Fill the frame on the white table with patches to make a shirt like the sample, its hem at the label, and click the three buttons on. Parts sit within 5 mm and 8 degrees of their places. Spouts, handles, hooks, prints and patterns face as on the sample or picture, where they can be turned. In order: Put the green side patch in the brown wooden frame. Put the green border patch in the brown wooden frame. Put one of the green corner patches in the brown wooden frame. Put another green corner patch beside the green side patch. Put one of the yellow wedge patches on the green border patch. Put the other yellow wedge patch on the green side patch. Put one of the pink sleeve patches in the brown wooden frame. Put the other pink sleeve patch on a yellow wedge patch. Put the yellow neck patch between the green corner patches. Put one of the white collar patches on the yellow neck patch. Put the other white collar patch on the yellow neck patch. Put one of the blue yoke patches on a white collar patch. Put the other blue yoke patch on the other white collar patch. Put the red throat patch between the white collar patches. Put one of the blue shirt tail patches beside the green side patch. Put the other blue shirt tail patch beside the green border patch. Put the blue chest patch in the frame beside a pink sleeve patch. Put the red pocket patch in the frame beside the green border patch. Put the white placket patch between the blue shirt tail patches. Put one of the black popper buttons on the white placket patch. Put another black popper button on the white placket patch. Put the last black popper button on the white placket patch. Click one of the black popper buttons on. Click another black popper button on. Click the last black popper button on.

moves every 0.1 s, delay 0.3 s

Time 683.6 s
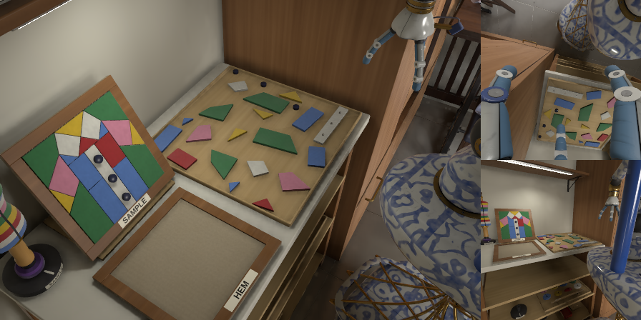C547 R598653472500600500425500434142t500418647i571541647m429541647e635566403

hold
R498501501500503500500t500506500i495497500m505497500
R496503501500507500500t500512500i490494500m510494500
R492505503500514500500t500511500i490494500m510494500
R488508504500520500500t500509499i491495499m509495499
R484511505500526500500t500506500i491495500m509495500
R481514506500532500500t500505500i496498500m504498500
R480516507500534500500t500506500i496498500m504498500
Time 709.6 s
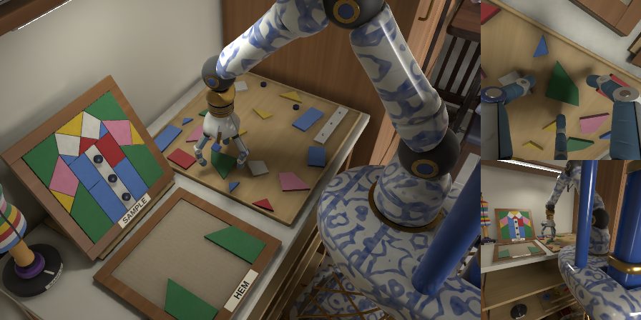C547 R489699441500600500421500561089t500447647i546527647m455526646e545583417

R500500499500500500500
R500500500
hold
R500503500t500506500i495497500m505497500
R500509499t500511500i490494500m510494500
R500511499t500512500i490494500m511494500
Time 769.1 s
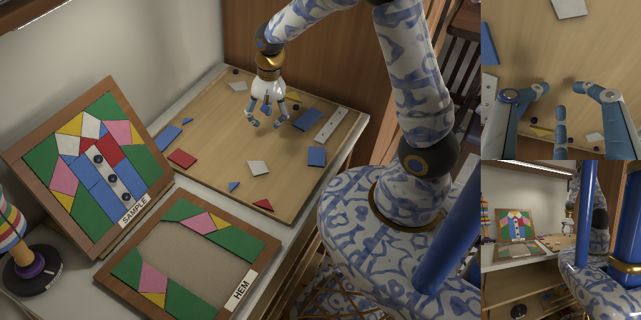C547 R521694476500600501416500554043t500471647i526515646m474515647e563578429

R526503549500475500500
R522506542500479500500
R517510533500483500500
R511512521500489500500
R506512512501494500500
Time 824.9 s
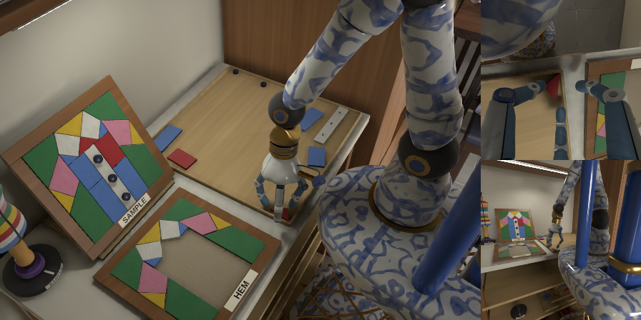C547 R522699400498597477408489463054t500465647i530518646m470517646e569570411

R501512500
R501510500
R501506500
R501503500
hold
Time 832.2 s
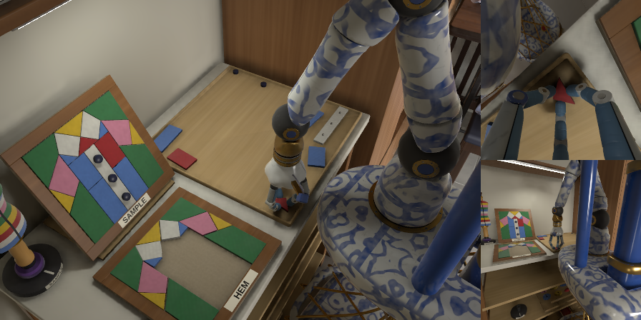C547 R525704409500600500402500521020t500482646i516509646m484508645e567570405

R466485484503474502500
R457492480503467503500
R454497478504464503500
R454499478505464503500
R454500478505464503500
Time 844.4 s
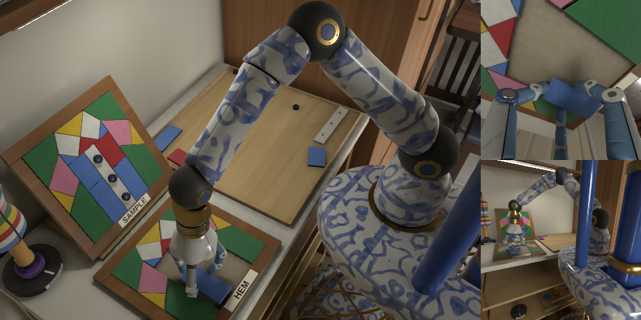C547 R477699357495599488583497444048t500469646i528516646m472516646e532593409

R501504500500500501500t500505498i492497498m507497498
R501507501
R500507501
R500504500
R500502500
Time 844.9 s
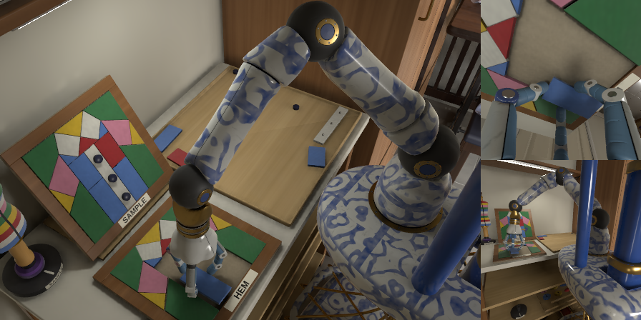C547 R478701357495599487583497444048t500469646i528516646m472517646e531593410

hold
hold
Rt500504499i494497499m506497499
Rt500501500i498499500m502499500
Rt500499500i501500500m499500500
Rt500499500i501501500m499501500
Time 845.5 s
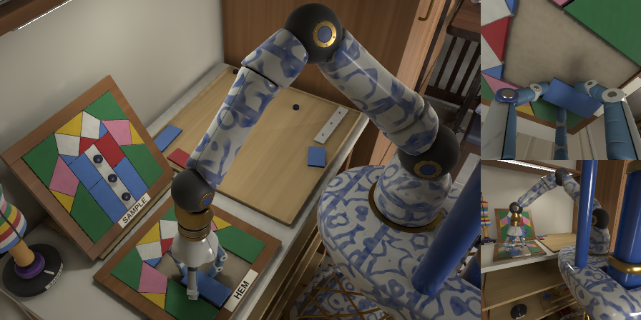C547 R477703357495599487583497444048t500469646i528517646m472517646e531594410

Rt500498500i501501500m498501500
Rt500498500i502501500m498501500
Rt500498500i502502500m498501500
Rm498501500
Ri502502500
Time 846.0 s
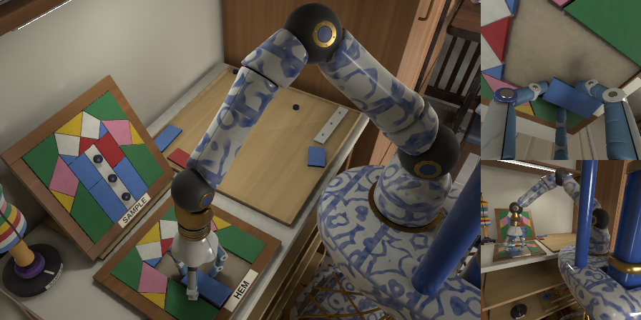C547 R477702357495599487583497444052t500467646i529517646m470518646e531594410

hold
R500500499i502501500m501500500
R499500496
R499500493
R502500494
R504500496
R503500498
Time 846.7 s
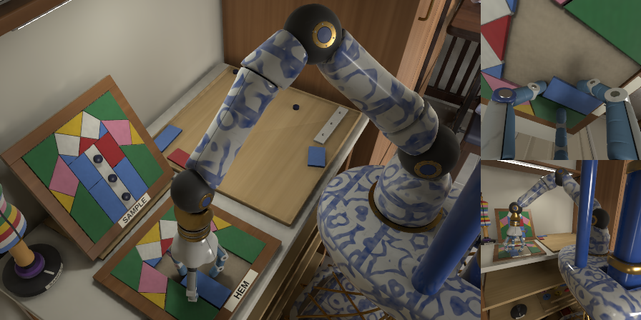C547 R477702356495599488583497444056t500466646i532519646m469519646e530594408

R501499499
R500496501501500500500
R500494503503500499500i499500500
R499492502504500499500t500500499
R499492500504500498500t500498500m499500500
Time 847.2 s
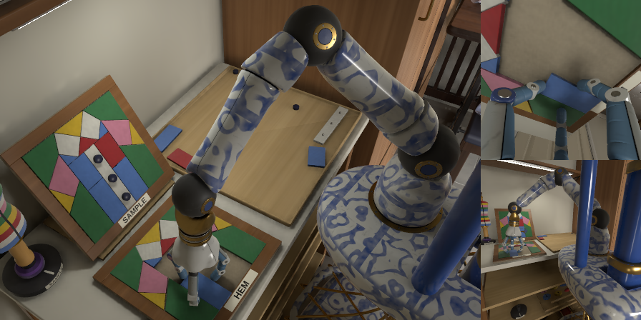C547 R478702354495599488583497444057t500464646i532519646m469519646e531593408

R500494499503500499500
R500498500t500498501i501500501
hold
hold
R501495506500501499500t500497500i503501500m497502501
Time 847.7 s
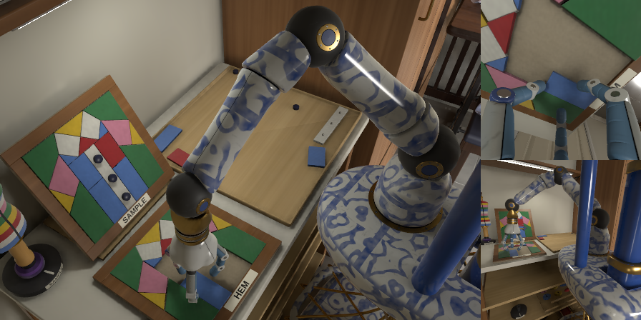C547 R478699355497600494583499444057t500464646i532519646m469519646e531593405

R503490513500503499500t500491500i507504500m492504501
R505489525500506500500t500486500i512507500m487507501
R506491537500509500500t500483500i515509500m485508500
R506495549500512499500t500482500i516509500m484509500
R507498556501514498500t500482500i516509499m484509499
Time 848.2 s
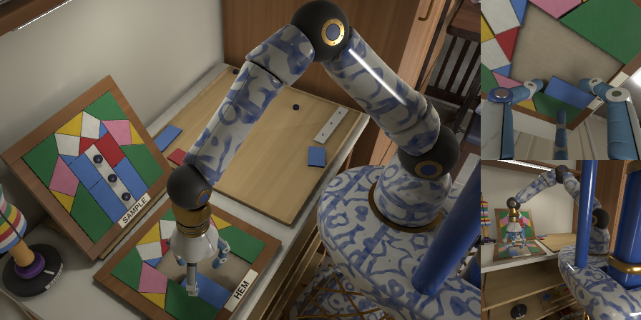C547 R479696361497600494580499440073t500455647i538522647m462522647e535590409

R506499559501515498500t500486500i513507499m487508499
R504499560501515498500
R502500561501515499500
R500500560501515499500
R498500560501514499500m499500500
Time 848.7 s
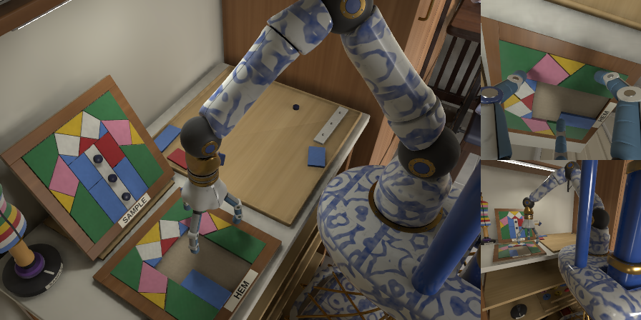C547 R482694392498600495562498421121t500431647i559534647m441534647e545585420

R495500560501514499500
R491500559501515499500
R486500558501515499500
R480500557502515499500
R476500555502515499500
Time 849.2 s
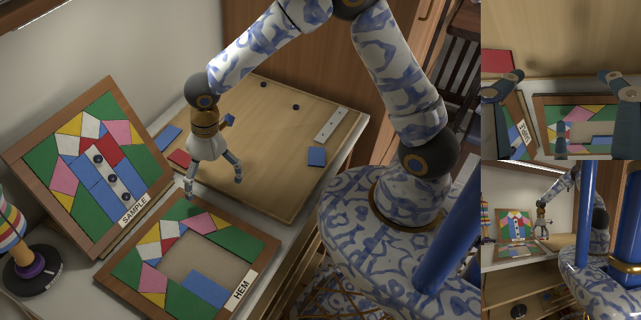C547 R480694425498600496537497407124t500430647i561535646m439535646e549587432

R471501548502514500500
R468503541502513500500
R469507531501511500500
R472510521501508501500
R480512512502505501500
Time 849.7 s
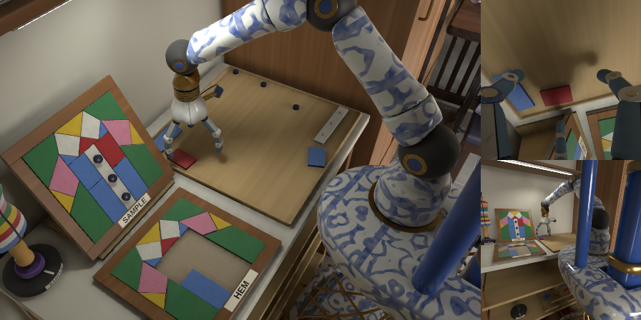C547 R466695454500600498510498401124t500430647i561535646m439535646e540600440

R489512505501503500500
R495507502
R498502500501500501500
hold
hold
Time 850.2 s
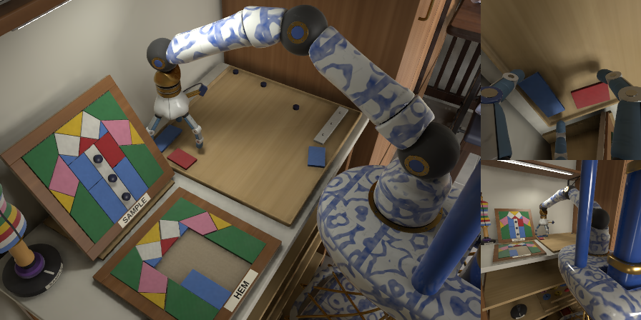C547 R457700461500600499501499400124t500430647i561535646m439535646e532612442

R500506500
R500511500
R500510500
R500506500
hold
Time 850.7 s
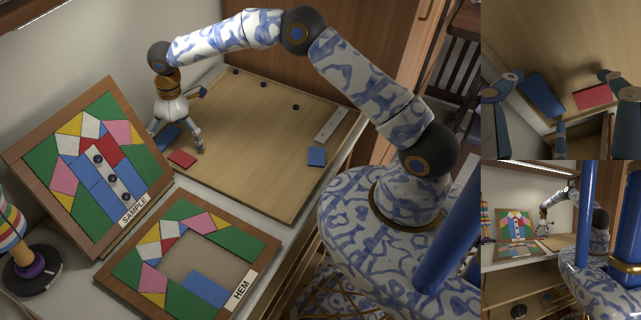C547 R457703460500600500501500400124t500430647i561535646m439535646e532612442

hold
R500500500
hold
Rt500503500i497499500m503498500
Rt500506500i495497500m505497500
Rt500505500i495497500m505497500
Rt500503500i496498500m504498500
Rt500499500m501499500
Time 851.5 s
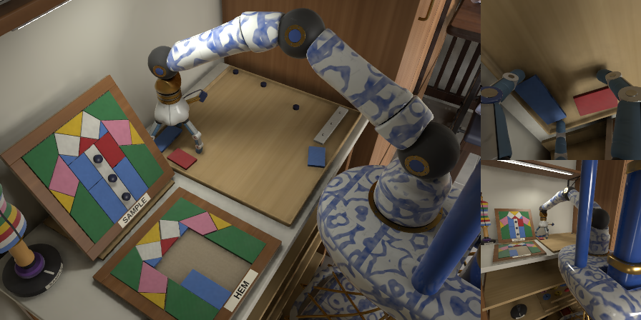C547 R457705460499600500501500400119t500432647i558534646m442534646e531613442

Rt500500501i495498501m505497501
Ri496498501m504497501
Rt500503500i495497501m506496501
R501500500t500504500m504497500
R504500498
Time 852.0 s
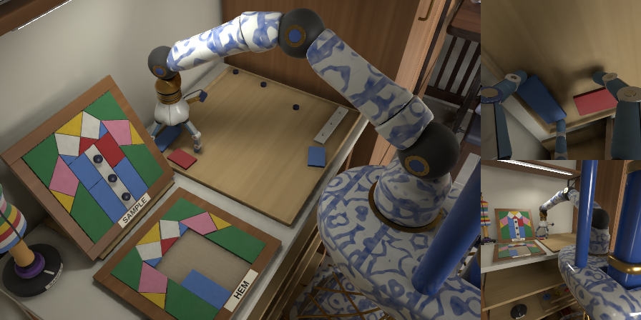C547 R457705460500600500501500400112t500433647i553531647m446532647e531613442

R508500496i498498500m503496500
R510501494i501500500
R509501494t500502500i503501499m502496500
Ri504502500
Rm501497500
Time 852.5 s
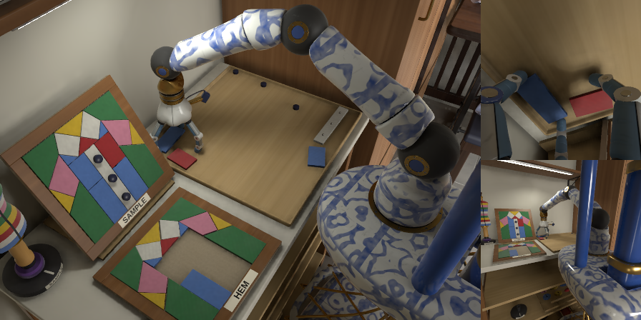C547 R460704459499600500501500400107t500434647i549528647m447532647e533610442

R501500500t500502500
hold
hold
Rm501498500
Rt500501500i501500500m500499500
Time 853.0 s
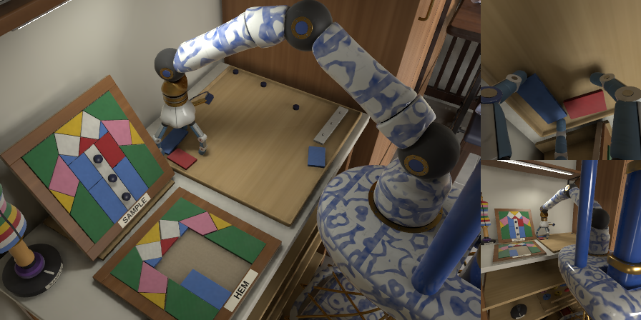C547 R461705458500600500501500400110t500433646i552529647m446532646e534609442

Rt500499500m499500500
Rt500498500i501501500m499501500
Rt500498500i502501500m498501500
Rt500497500i503502500m498501500
Rt500495500i508505500m495503500
Rt500498500i510506499
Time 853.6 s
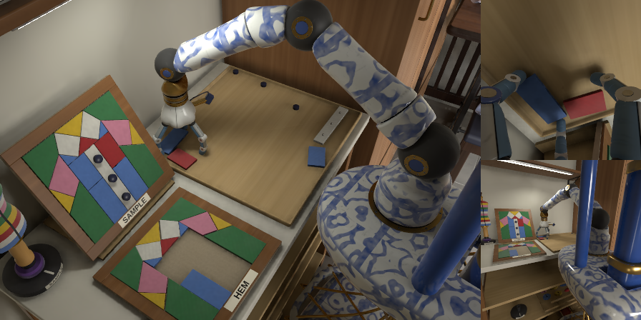C547 R461705458500600500501500400112t500431646i552530647m445532646e534609442

Ri509506499
Rt500502500i505503499m499500500
Rt500502500i500500501
Ri498499500
hold
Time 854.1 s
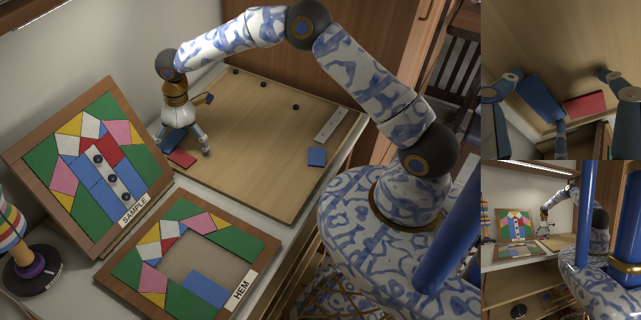C547 R461705458499600500501500400125t500430646i562536647m440535646e534609442

R500496500
R499492500
R500490500
R500490500
hold
R500498500
hold
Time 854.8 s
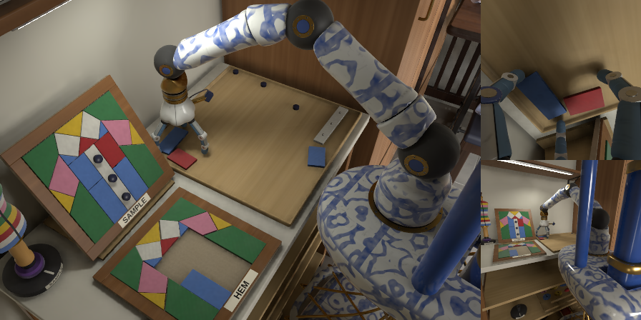C547 R461701458499600500501500400123t500430646i560535646m440535646e535607441

hold
R499496503499503500500t500502500i497498500m503498500
R497492507499509500500t500508500i492495500m508495500
R494493512500516500500t500511500i489493500m511494500
R492496515500522500500t500510500i489493500m511494500
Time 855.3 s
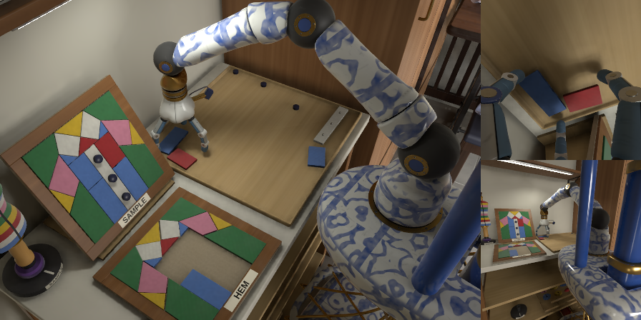C547 R461700458499600499499499400122t500431646i560535646m440534646e535607441

R492500515500523500500t500507500i495497500m505497500
R493503514500521500500t500505500i495497500m505497500
R494505511500516500500t500505500i496498500m504498500
R496508507500510500500t500496500i497499500m503498500
Rt500499500i494497500m506497500
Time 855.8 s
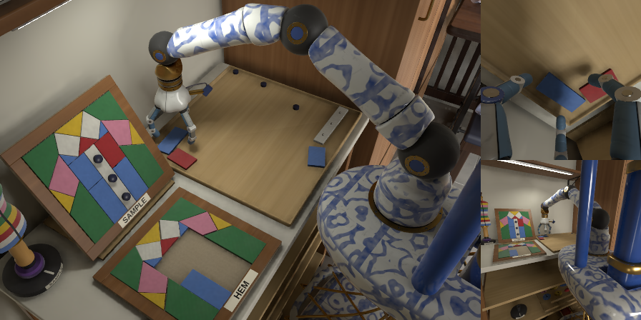C547 R457698466500600499462499407095t500444646i548527646m452528646e531612442

R500501501t500502500i499500500m501499500
Rt500506500
R500500501500501500500t500503500i498499500m502499500
Rt500502500i501500500m499501500
Rt500501500
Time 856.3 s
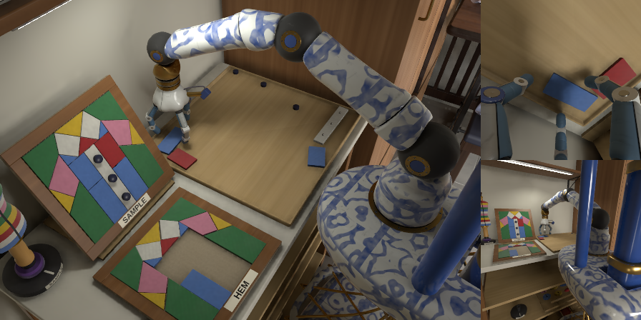C547 R456701468500600499454499411087t500446646i544525646m457525646e530615442

R500501499t500503500i498498500m502499500
R500506499501499500500t500508500i492496500m508495500
R501511499t500512500i489494500m510494500
R500510500t500512500i490494500m510494500
R500506500t500512500i490494500m510494500
R500503500i494497500m506496500
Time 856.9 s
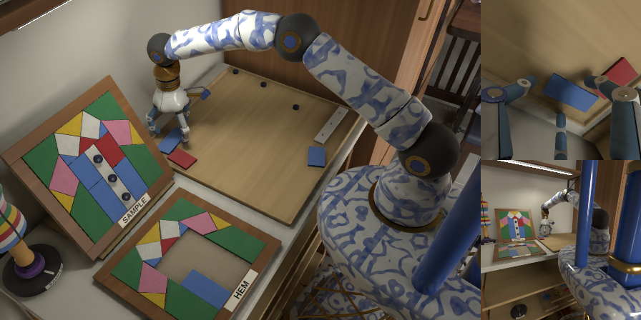C547 R456702468500600500454499411076t500453647i540523646m461523646e530616442

Rt500503499i495497499m505497499
Rt500506499i491495498m509495498
Rt500506499i491495498m509495498
Rt500506499
hold
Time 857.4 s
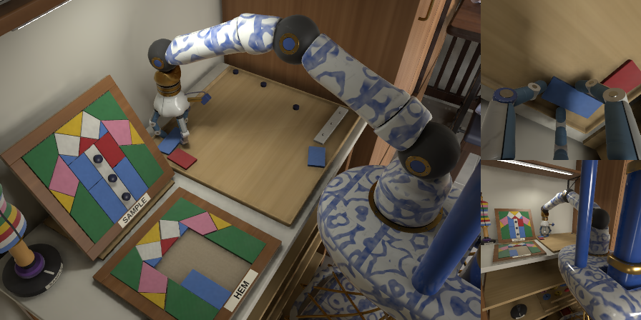C547 R456705468499600500454499411052t500466646i529517646m471517646e529617442

R500499500i492496498
R500493500
R502485499
R511479493501496500500
R520478486501490500500
R530483474501484499500
R537491463500479498500
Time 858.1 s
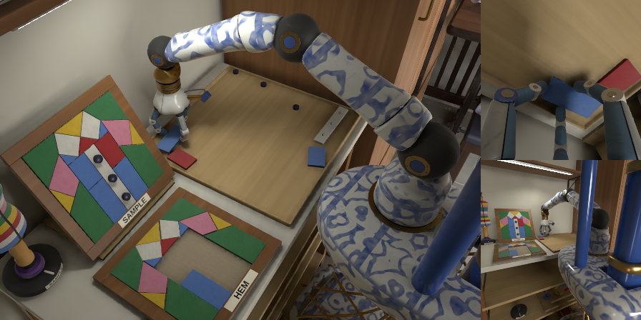C547 R457701467499600500455500411048t500468646i528516646m472516646e532611441

R535496454500477497500
R530499449501477497500
R525500445501476497500
R521500444500476497500
R517500443500476496500
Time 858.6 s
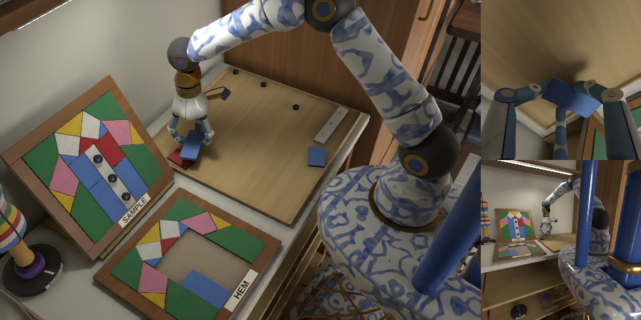C547 R474694449501600502488502401048t500468646i528516646m472516646e545591434

R513500442500476496500
R510500441499477497500
R509499441499477497500
R507500441499477496500
R504500441500477496500
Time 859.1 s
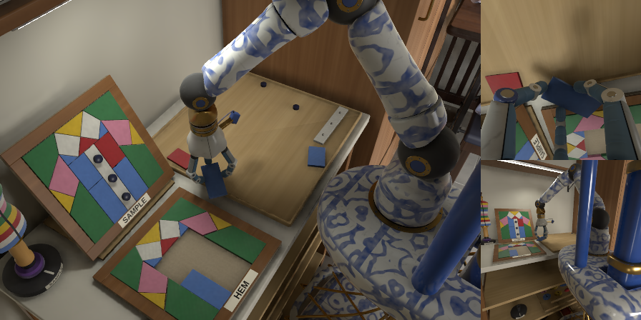C547 R484695417504600505534504406048t500468646i528516646m472516646e546584423

R502501444499478497500
R502502448499479497500
R501505457499482497500
R500508465499487498500
R500510478499492499500
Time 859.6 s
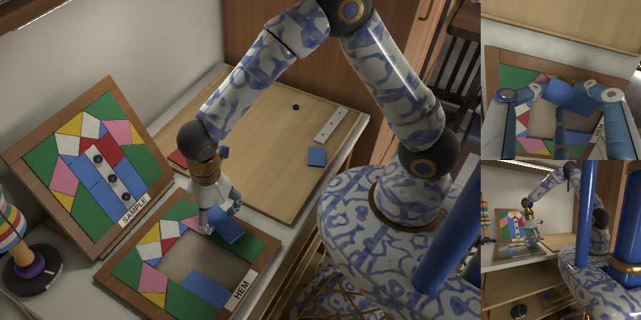C547 R487695385507599508571500429048t500468646i528516646m472516646e539586413

R500510487499495500500
R500506495m508497498
R500502499500499500500
hold
hold
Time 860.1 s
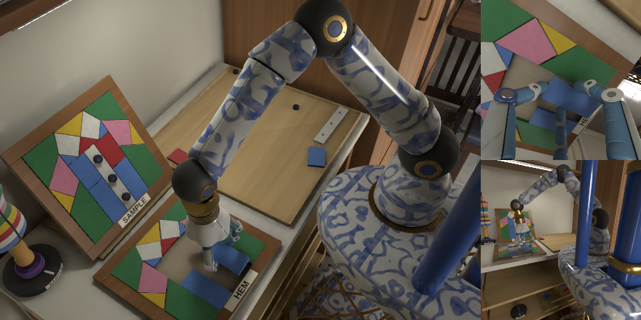C547 R487699371509599508583498444048t500468646i528516646m472516646e534591408

R500504500
R500507500
R500507500
R500504500
R500502500
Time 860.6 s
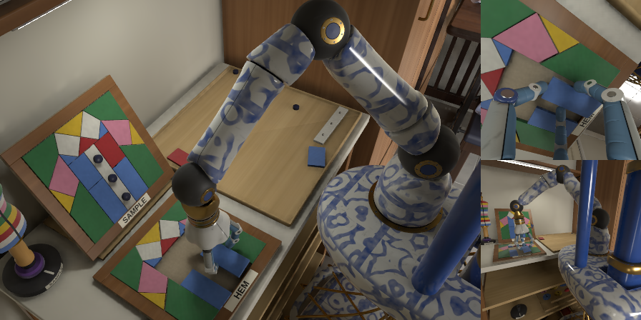C547 R487701371509599509583497445048t500468646i528516646m472516646e533592408

hold
hold
Rt500502499i496498499m504498499
Rt500499500i500499500m501500500
Ri501500500m499501500
Rt500499500i502501500m499501500
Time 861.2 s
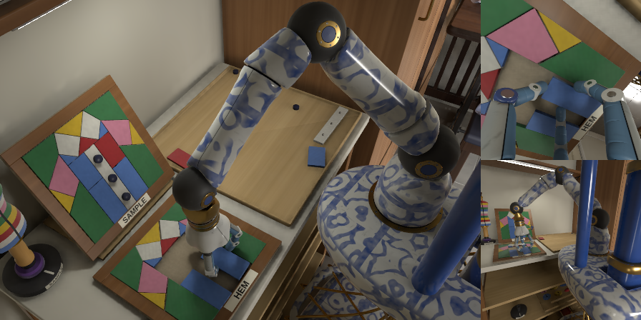C547 R487703371509599509583497445048t500467646i528516646m472516646e532592408

Rt500498500i502502500m498501500
Rt500497500i502502500m498501500
Rt500498500i503502500m498502500
Rm497502500
R502500501
R505500503
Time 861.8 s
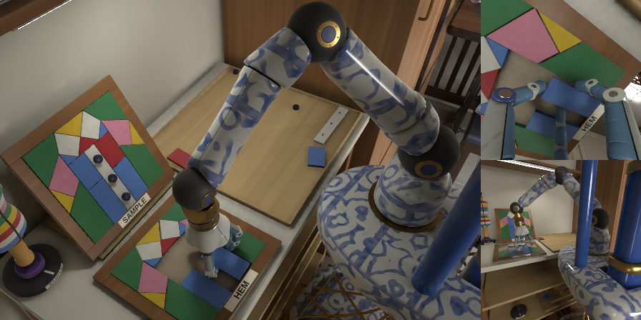C547 R487703371509599509583497445054t500464646i530517646m470517646e532592408

R507500503i499500500
R506500500i499500500
R504500498m500502500
hold
R500498500499500500500m501502500
